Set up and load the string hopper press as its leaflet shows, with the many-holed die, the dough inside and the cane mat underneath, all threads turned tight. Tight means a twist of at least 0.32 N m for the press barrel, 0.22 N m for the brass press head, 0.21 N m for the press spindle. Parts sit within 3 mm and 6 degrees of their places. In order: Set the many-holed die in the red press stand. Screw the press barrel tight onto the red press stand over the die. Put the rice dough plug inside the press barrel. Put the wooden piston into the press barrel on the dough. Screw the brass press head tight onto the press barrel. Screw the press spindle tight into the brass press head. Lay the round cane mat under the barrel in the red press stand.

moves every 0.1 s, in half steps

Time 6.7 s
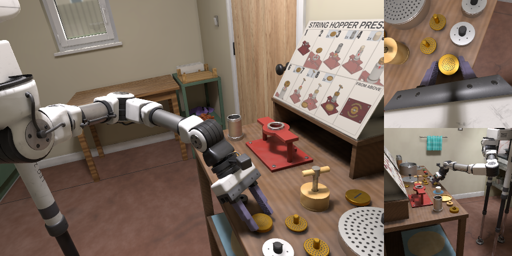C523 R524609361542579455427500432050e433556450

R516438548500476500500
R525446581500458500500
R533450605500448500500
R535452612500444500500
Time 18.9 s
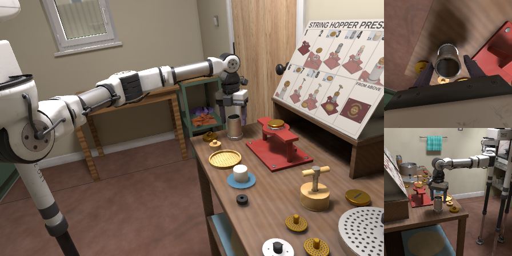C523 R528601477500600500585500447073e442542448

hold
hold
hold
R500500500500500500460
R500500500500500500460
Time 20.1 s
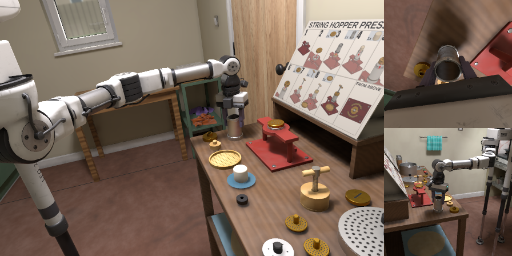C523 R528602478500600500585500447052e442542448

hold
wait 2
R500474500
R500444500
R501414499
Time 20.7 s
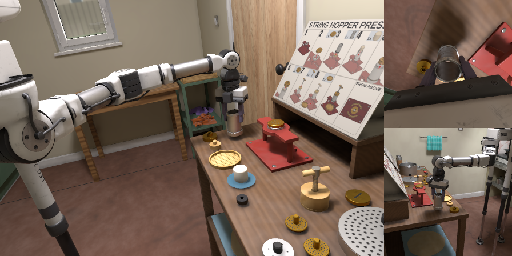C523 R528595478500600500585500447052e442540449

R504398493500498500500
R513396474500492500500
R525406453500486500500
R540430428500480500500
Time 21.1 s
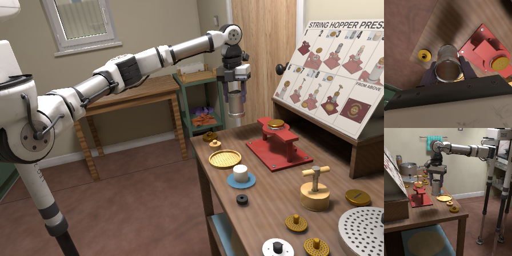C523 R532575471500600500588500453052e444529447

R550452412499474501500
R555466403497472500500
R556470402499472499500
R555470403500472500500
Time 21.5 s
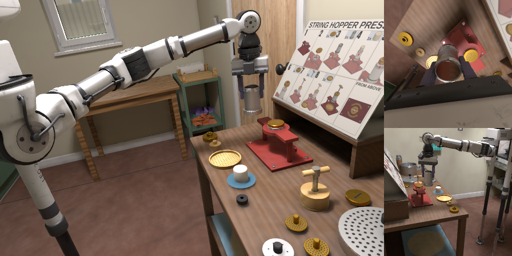C523 R543568451500600500596500472052e452525442

R555470403500472500500
R552474406500474500500
R547482415500476500500e547496462
R534508441500482500500
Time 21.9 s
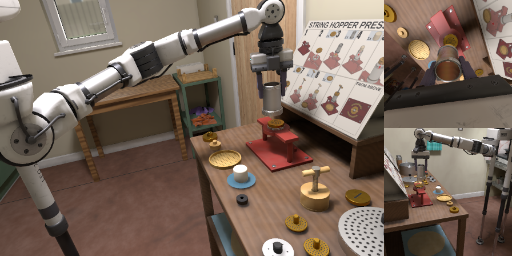C523 R553563432500600500600500490052e463522434

R519530468500490500500
R508526488
hold
hold
hold
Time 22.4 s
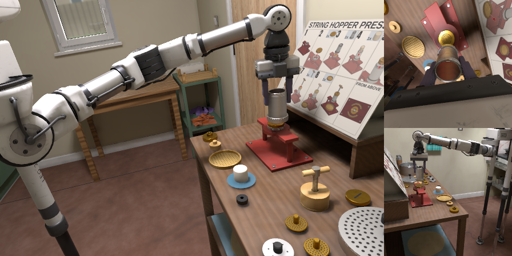C523 R555567430500600500600500493052e465524432

R502504521
R506510541
R507516548
R507518539
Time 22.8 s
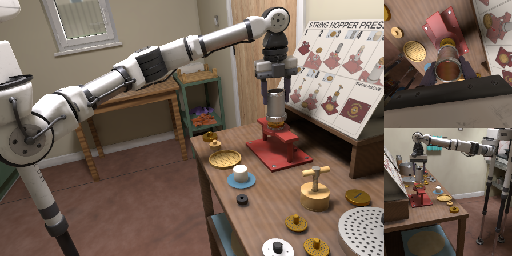C523 R555570436499600499600501493052e466525432

R505518524
R503520508
R500520500
R499518499
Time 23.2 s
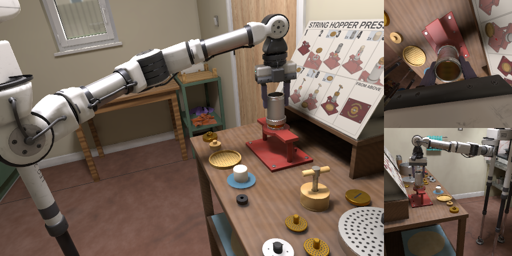C523 R556574439500600500600500493052e467527431

R500516500
R500514500
R500510500
hold
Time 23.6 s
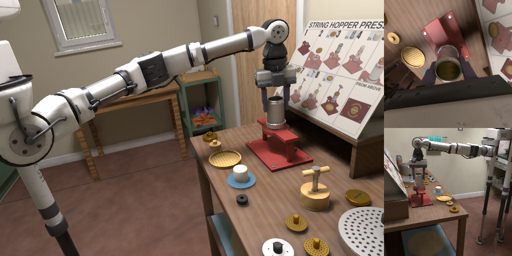C523 R556577439500600500600500493052e466529432

hold
R500502500500540497500
R500502500501582499500
R500502500501604499500
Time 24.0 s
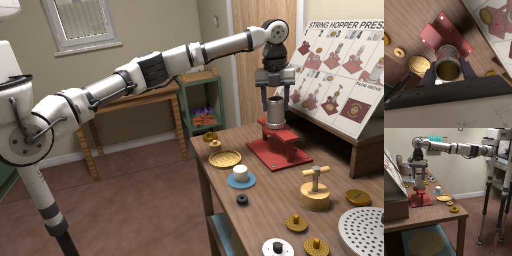C523 R556577439500600500590500457052e466529432

R500502500500606500500
R500502500500604500500
R500502500500604500500
R501502499500604500500
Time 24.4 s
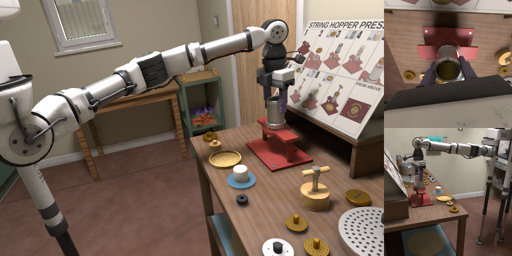C523 R556577439500600500536500407052e466529432

R501502499500604500500
R501502499500604500500
R500502497501604499500
R500502497501604499500
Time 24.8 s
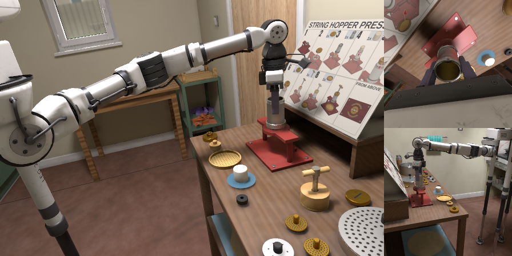C523 R556577439500600499463499407052e466529432

R500502497501604499500
R500502497503604500500
R500502497503604500500
R500502497501606499500
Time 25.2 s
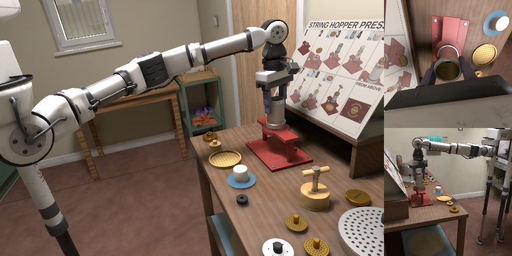C523 R556577439500600499409500458052e466529432

R498500496501606499500
R498500496501604499500
R498498496501604499500
R498496496501604499500
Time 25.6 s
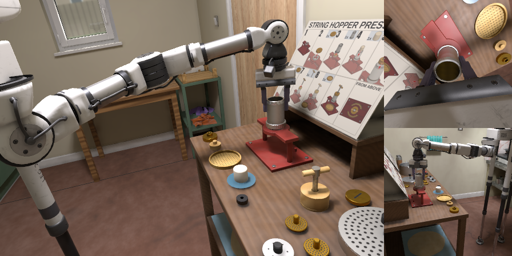C523 R556577439500600499405500531052e466529432

R498494496501600499500
R498492496501580499500
R498490496500556500500
R497490494500530500500
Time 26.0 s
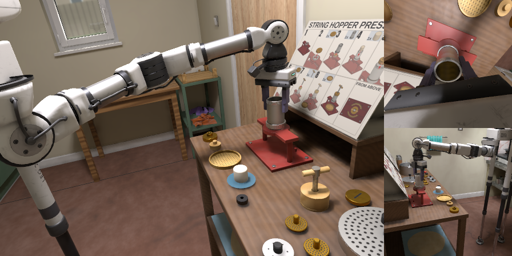C523 R556577439500600500433500574052e466529432

hold
hold
R497490497500500500511
hold
hold
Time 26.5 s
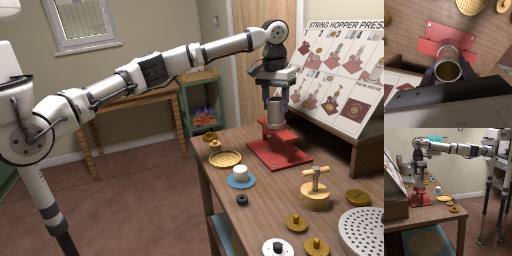C523 R556577439500600500435500576055e466529432

hold
R499496499
hold
R500502500500492500500
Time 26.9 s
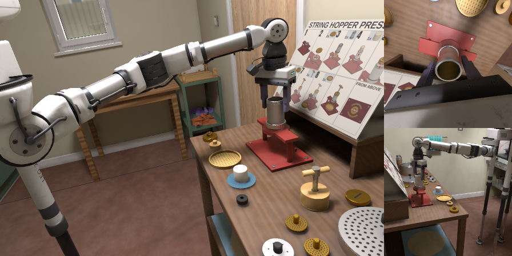C523 R556576439500600500434500575063e466528432

R501500501500454500500
R501500501500412500500
R501502501500392500500
R500502500499388499500e500508503
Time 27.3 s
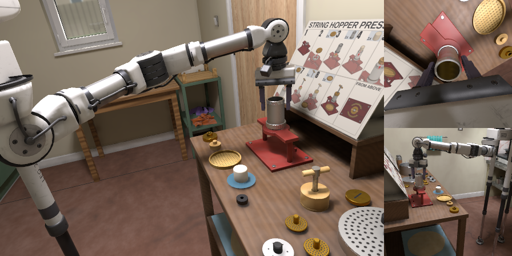C523 R556576439500600500403500523063e466528432

R500500500499386499500
R500500500500386500500
R500502500500388500500
R500502500499388499500
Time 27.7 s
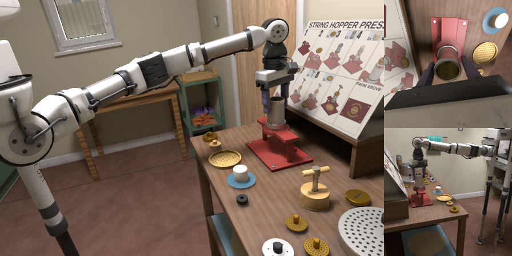C523 R556576439500600500417500445063e466529432

R500500500499386499500
R500500500500386500500
R500500500500388500500
R500502500500388500500
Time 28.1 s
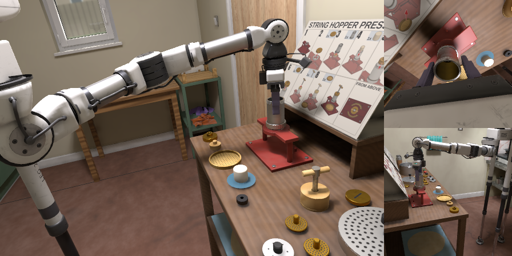C523 R556576439500600500483500401063e466529432

R499502501499386499500
R500500500499386499500
R500500500500388500500
R500500500500388500500
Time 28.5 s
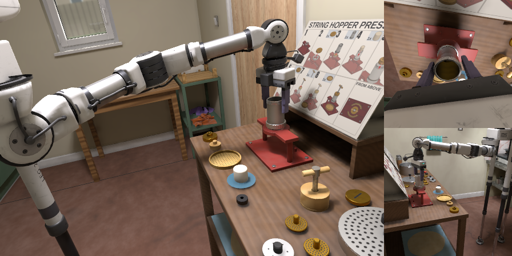C523 R556576439500600500561500421063e466528432

R500502500500386500500
R500500500499386499500
R500500500499388499500e501506501
R500502500500388500500
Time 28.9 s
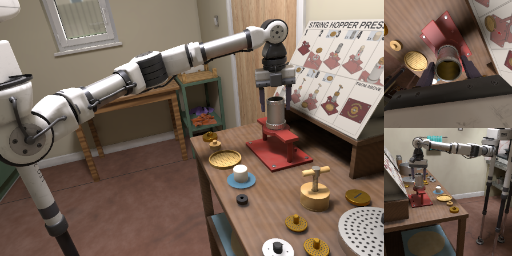C523 R556577439501600500600499490063e466528433

R500502500499388501500
R500500500500386500500
R500500500500386500500
R500502500499392499500
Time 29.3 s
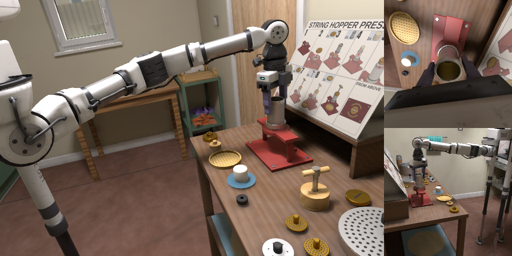C523 R556577439500600500575500566063e466528432

R500502500499416499500
R500500500500444500460
R500498500500472500460
R500500500500490500460
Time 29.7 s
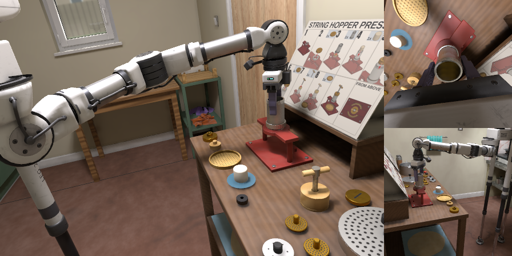C523 R556577439501600500547500588054e466528432

R500500500500498500460
R499500499500500500490
R500500500500502500490
R500500500500508500490
R500500500500546500500
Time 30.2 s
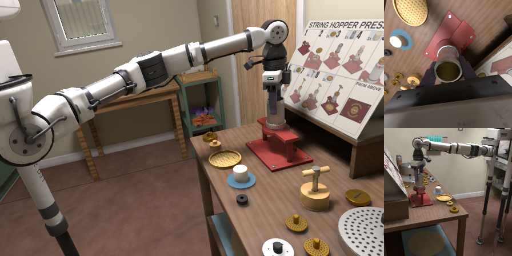C523 R556577439500600500549500587052e466528432

R500500500500588500500
R500500500500608500500
R500500500501612501500
R500500500503614500500
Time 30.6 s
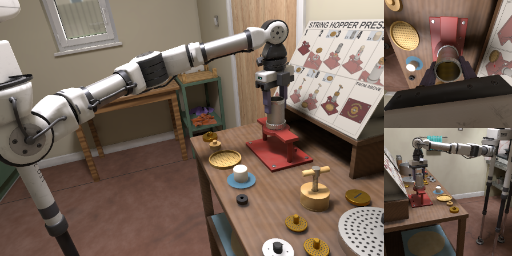C523 R556577439500600499594500535052e466528432

R500500500501614499500
R500500500500612500500
R500500500500612500500
R500500500500614500500
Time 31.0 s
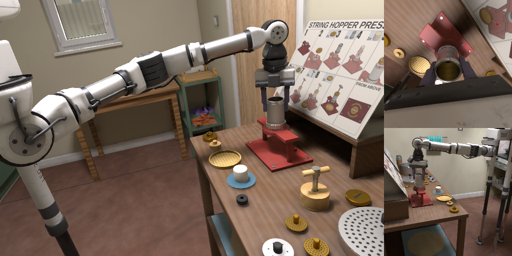C523 R556577439500600499590500456052e466529432

R500500500501614499500
R500500500501614499500
R500500500500614500500
R500500500501612501500
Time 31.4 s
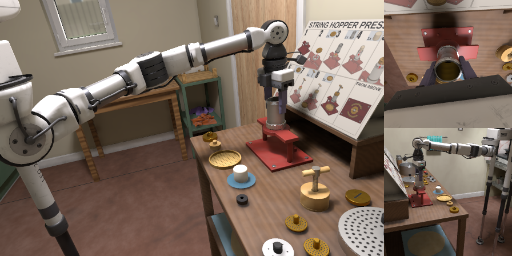C523 R556577439500600499528499404052e466529432

R500500500503612500500
R500500500503614500500
R500500500503614500500
R500500500503614500500
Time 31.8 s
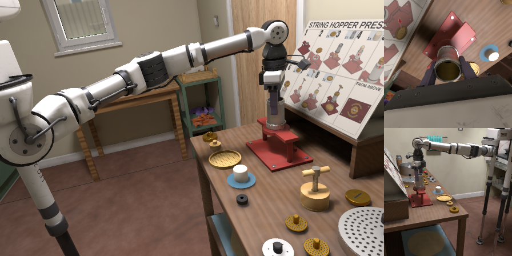C523 R556577439500600499449499414052e466529432

R500500500501612499500
R500500500501612499500
R500500500501614499500
R500500500501614499500
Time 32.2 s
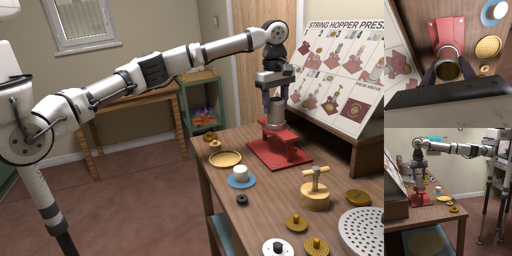C523 R556577439500600499402500478052e466529432

R500500500501614499500
R500500500501614499500
R500500500501608499500
R500500500501584499500
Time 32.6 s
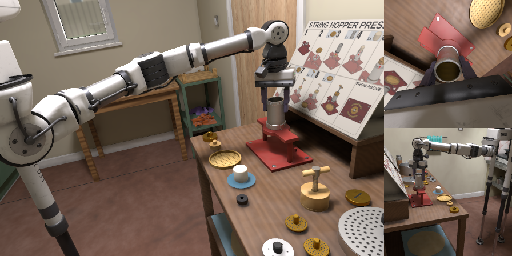C523 R556577439500600499417500555052e466529432

R500500500501556499500
R500500500501530499500
hold
hold
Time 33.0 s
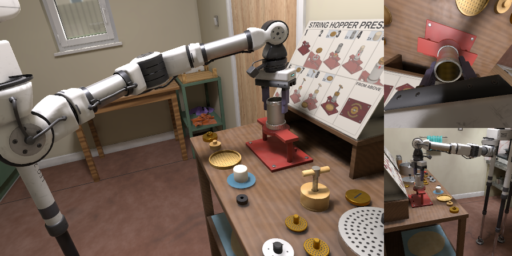C523 R556577439500600500434500576052e466529432

hold
R500500500500500500511
hold
hold
hold
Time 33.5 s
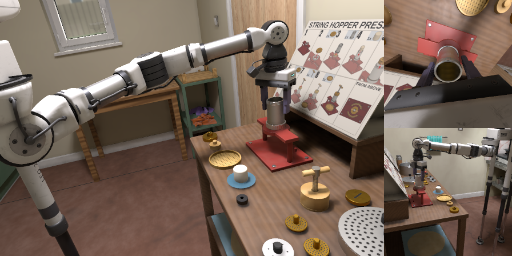C523 R556577439500600500434500576063e466529432

R500500500
hold
R500500500500474500500
R500500500500432500500e500504500
R500500500500400500500
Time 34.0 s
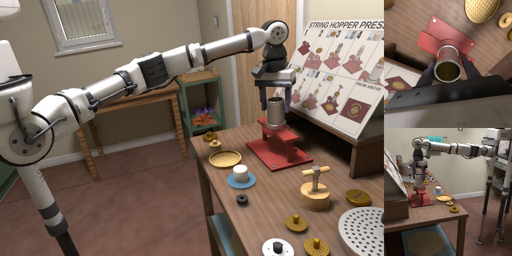C523 R556577439500600500414500551063e466529432

R500500500500388500500
R500500500499386499500
R500500500499388499500
R500500500500388500500
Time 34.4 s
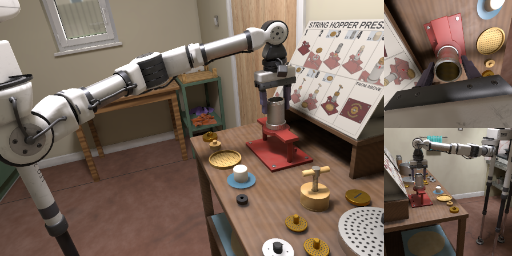C523 R556577439500600500404500473063e466529432

R500500500500386500500
R500500500500386500500
R500500500499388499500
R500500500499388499500e501504501
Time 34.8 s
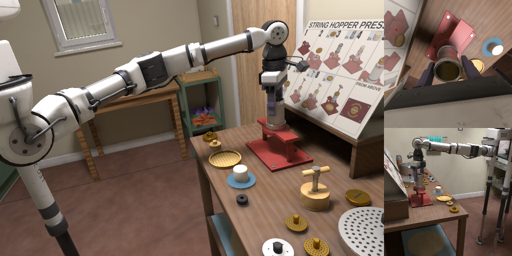C523 R556577439500600500454500411063e466529432

R500500500500386500500
R500500500500386500500
R500500500500388500500
R500500500499388499500
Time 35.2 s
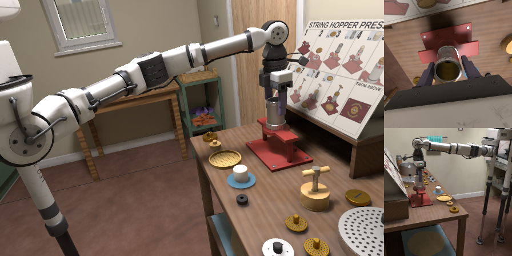C523 R556577439500600500534500406063e466529432

R500500500499386499500
R500500500500386500500
R500500500500388500500
R500500500500388500500
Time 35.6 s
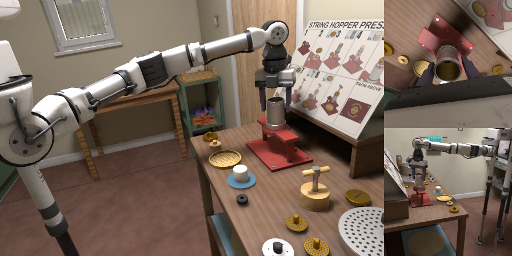C523 R556577439500600500592500461063e466528432

R500500500499386499500e501504501
R500500500499386499500
R500500500500388500500
R500498500500388500500
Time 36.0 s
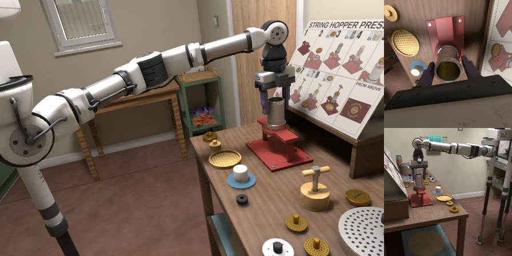C523 R556577439500600500592500540063e466529432

R500500500500388500500
R500500500499402499500
R500500500499428499500
R500500500499458501500
